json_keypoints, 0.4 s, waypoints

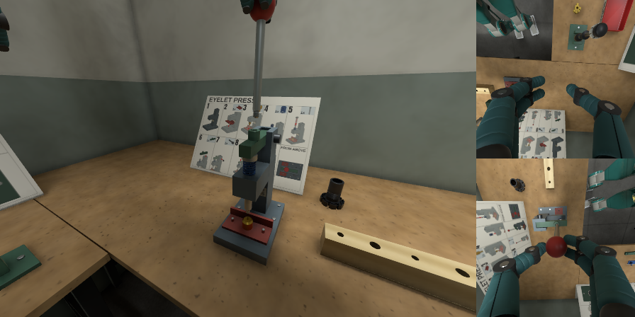R 457 39 388, 0 -1 -100, -97 26 0, 24, tips 0 -21 145, 12 20 146, -12 19 146. L 337 329 338, 1 -2 -100, 25 97 -1, 33, tips 0 25 145, 12 -24 147, -12 -25 147. Base. Head 11 23. Camera 194 18 282, 90 17 -39, 19 -98 0
{"right": {"points": [456.7, 39.7, 507.7, 477.9, 33.3, 387.8, 435.8, 44.5, 387.7], "thumb": [0.0, -21.4, 145.0], "index": [11.5, 19.8, 146.3], "middle": [-11.5, 18.8, 146.5]}, "left": {"points": [335.9, 331.2, 458.1, 343.7, 354.7, 337.7, 330.2, 303.6, 338.5], "thumb": [0.0, 25.4, 145.2], "index": [11.5, -24.2, 146.5], "middle": [-11.5, -24.7, 147.0]}, "base": [0.0, 0.0, 0.000], "head": [0.191, 0.401]}

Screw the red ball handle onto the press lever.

{"right": {"points": [457.7, 42.4, 501.5, 472.4, 38.5, 381.6, 444.3, 46.0, 381.5], "thumb": [0.0, 1.6, 134.8], "index": [11.5, 1.0, 139.4], "middle": [-11.5, -0.1, 139.5]}, "left": {"points": [336.3, 330.4, 458.2, 344.0, 353.9, 337.8, 330.6, 302.7, 338.6], "thumb": [0.0, 25.8, 145.1], "index": [11.5, -23.7, 146.4], "middle": [-11.5, -24.8, 147.0]}, "base": [0.0, 0.1, 0.000]}
